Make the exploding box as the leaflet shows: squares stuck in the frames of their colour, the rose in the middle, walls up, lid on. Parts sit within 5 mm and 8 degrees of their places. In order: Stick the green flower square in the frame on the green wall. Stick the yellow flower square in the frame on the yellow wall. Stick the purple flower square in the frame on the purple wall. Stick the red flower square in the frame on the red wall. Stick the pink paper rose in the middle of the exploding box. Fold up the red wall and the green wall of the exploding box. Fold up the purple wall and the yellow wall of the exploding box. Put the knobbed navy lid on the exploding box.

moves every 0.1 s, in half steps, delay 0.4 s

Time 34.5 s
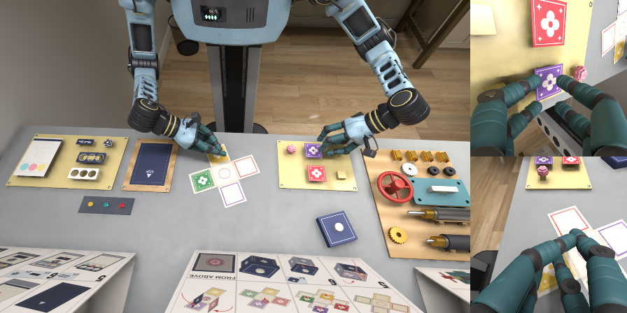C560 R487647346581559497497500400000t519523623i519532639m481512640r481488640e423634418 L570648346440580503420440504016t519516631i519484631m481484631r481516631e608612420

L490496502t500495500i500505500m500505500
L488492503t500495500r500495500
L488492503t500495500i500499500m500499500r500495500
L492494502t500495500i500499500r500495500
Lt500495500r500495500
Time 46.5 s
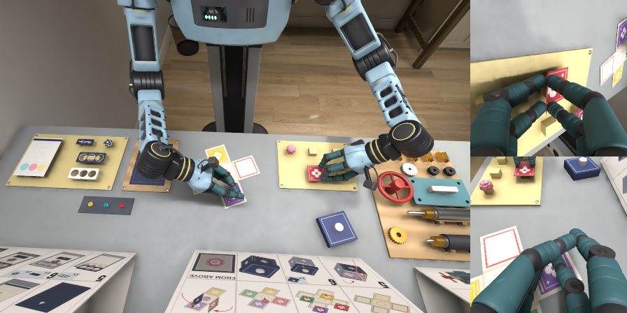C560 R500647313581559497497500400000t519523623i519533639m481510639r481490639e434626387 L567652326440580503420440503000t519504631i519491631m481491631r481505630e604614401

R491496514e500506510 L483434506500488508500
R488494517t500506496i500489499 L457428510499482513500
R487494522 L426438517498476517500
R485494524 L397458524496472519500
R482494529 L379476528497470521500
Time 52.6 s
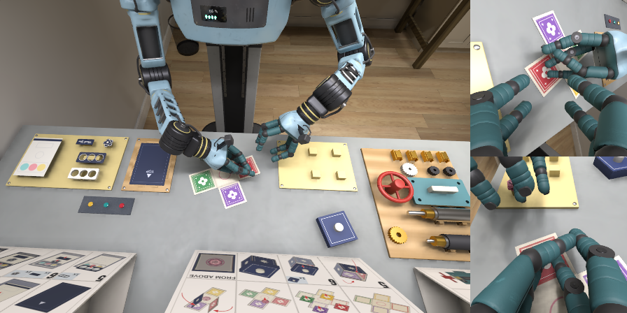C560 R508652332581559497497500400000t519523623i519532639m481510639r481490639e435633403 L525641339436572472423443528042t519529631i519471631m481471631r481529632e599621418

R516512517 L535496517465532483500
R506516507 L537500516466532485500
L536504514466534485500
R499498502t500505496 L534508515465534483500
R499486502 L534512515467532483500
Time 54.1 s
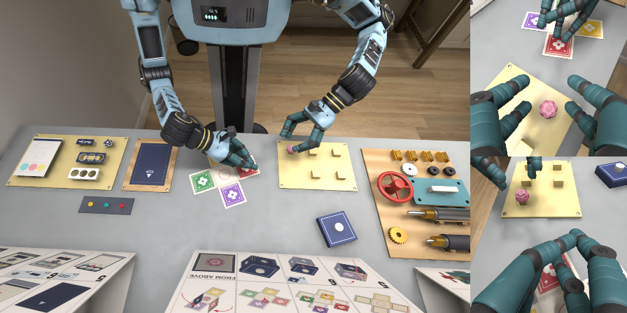C560 R510647334581559497497500400000t519523623i519532639m481510639r481490639e436633404 L544642346437569464451500587042t519529631i519471631m481471631r481529631e610605435

Rt500459517i500525496m500537498r500463498
Rt500431513i500538491m500548492r500452492
Rt500421498i500535490m500539491r500461491
Rt500444492i500521493m500527491r500473491
Ri500508496m500514494r500486494
Rt500492497
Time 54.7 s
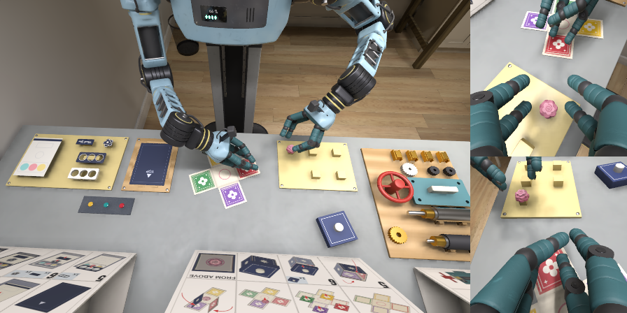C560 R510647334581559497497500400013t519508632i519537639m481524641r481476641e436633404 L544642346437569464451500587042t519529631i519471631m481471631r481529631e610605435

Ri500499500
Rt500501500i500499500 L496506501500502500500t500499500i500501500m500501500r500499500
Ri500498501 L496520501
Rt500501500 L496532501502502500500t500497499i500504499m500503499r500496499
Rt500501500 L496536501t500495499i500508498m500507499r500492498
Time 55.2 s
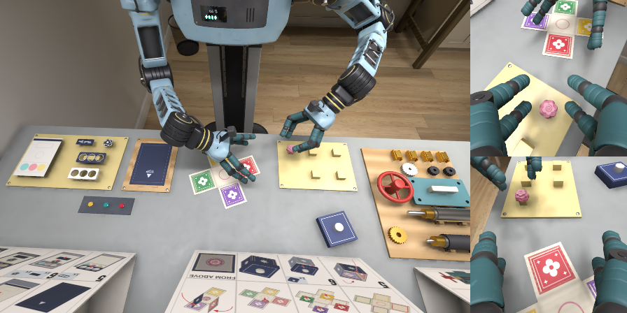C560 R510647334581559497497500400112t519431631i519570630m481565632r481435632e436633404 L544642346437569464451500587042t519529631i519471631m481471631r481529631e610605435

Ri500499500 L497532503t500498499i500503499m500503499r500497499
L497522503t500496499i500506499m500506499r500494499
Ri500499500 L499514502t500499500i500501500m500501500r500499500
Rt500501499i500499500 Lt500497500i500505499m500505499r500495499
Lt500501501i500498501m500498501r500503501
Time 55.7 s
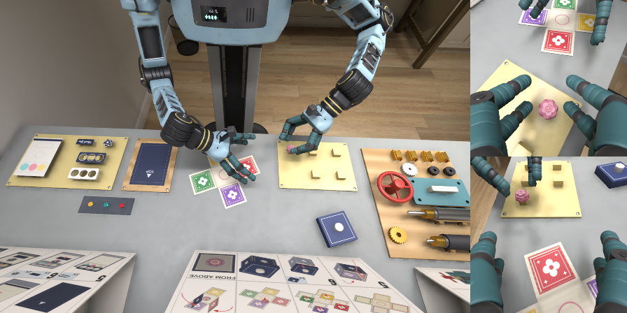C560 R510647334581559497497500400112t519432632i519568631m481566631r481434631e436633404 L543646346437570465452500587037t519527631i519474631m481473631r481526631e610606435

Li500497501
Lt500497501i500502501m500503501r500498501
hold
Lt500495500
Lt500499500i500501500m500501500r500499500
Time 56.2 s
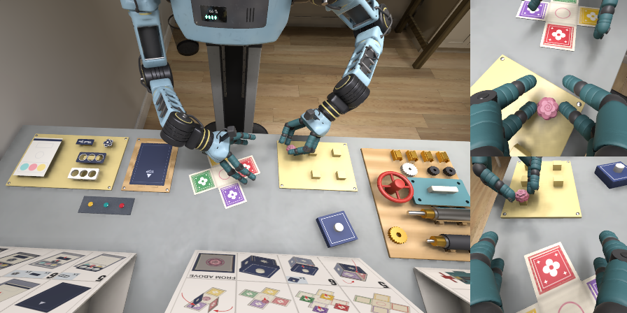C560 R510647334581559497497500400112t519434631i519566631m481566631r481434631e436633404 L543649346437570466452500588028t519523630i519479630m481478630r481521630e609607435

Lt500497498i500505498m500506498r500495498
hold
Lt500496499i500506498m500508498r500493498
hold
hold
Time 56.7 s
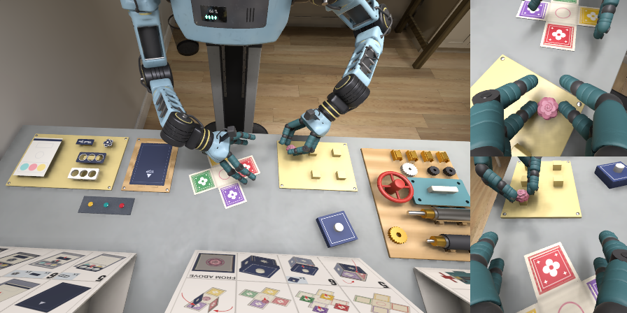C560 R510647334581559497497500400112t519434631i519566631m481566631r481434631e436633404 L543649346437570466452500587024t519520631i519480631m481479631r481520631e609607435

Li500501500
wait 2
R483496496507508504500t500506500i500495500m500495500r500505500 L499488502
R469494489516516509500 L496478501
R453494484525526513500t500506500 L487466499
R446494480530530516500t500505500i500496500m500496500r500504500 L476460493500498500500
R442494479533532519500t500506500i500496500m500496500r500504500e494494481 L456462486500492500500
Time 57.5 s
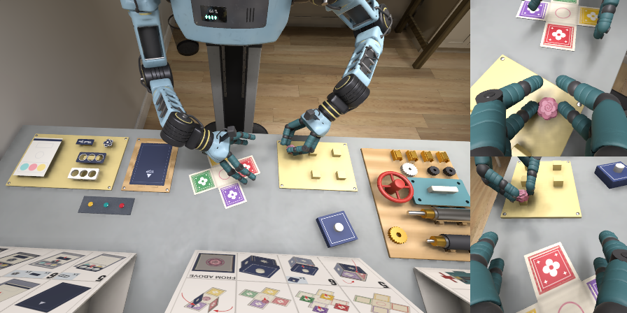C560 R510647334581559497497500400112t519434631i519566631m481566631r481434631e436633404 L543649346437570466452500588014t519516630i519486629m481480631r481519631e609607435

R439492477534532521500t500505500i500496500m500496500r500504500e497492476 L437470478500486500500
R439492477534532521500t500505500i500496500m500496500r500504500 L422482473498482500500
R439492477534532521500t500505500i500496500m500496500r500504500 L411492469498478500500
R437494478533532519500t500505500i500496499m500496499r500504499 L404496469498478500500
R437492478533532519500t500505500i500496499m500496499r500504499e473482461 L402496467498476500500
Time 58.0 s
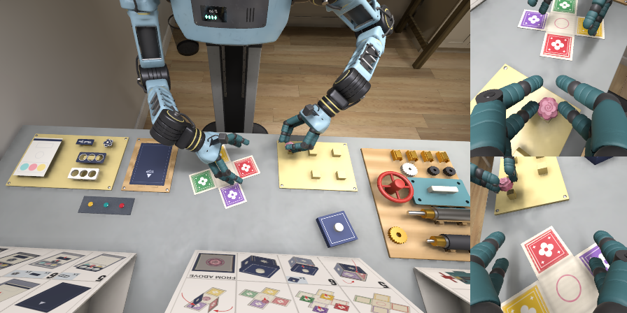C560 R502646331575566495480515403100t519443631i519559631m481559631r481441631e434632402 L540643345438570465450499587014t519516630i519486629m481480631r481519631e610607432

R439492477533534519500t500505500i500496500m500496500r500504500e463476457 L402496467500476502500
R439492477534532521500t500505500i500495500m500495500r500505500e452470454 L400498468500476502500
R439492475534532521500t500505500i500494500m500494500r500506500e446464451 L400502468500478500500
R439492475534532521500t500505500e441458450 L403506469498478500500
R439492475533534519500t500505500i500495500m500495500r500505500e441454450 L407516470498478500500
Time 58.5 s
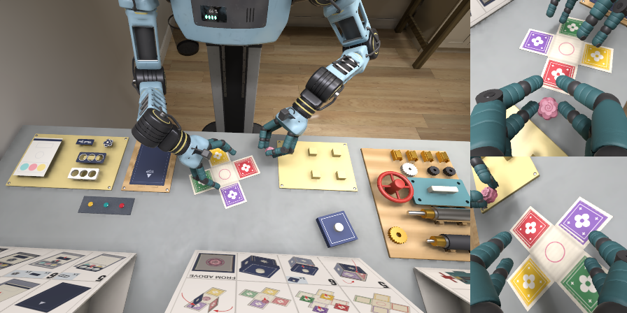C560 R490645326564577497456532416086t519451631i519553631m481553631r481447631e432630396 L523642338444570456439500579013t519516630i519486629m481480631r481519631e601619421

R439492477533534519500t500505500i500494500m500494500r500506500e444450453 L414524473498480500500
R439492477533534519500t500505500m500494500r500506500e448446454 L427530478500484500500
R439494477533532519500t500505500i500495500m500495500r500505500e455444455 L441530483
R444494478531530519500t500505500i500495500m500495500r500505500e461444458 L454528488
R450494481526526516500t500505500i500495500m500495500r500505500e471450464 L467522491
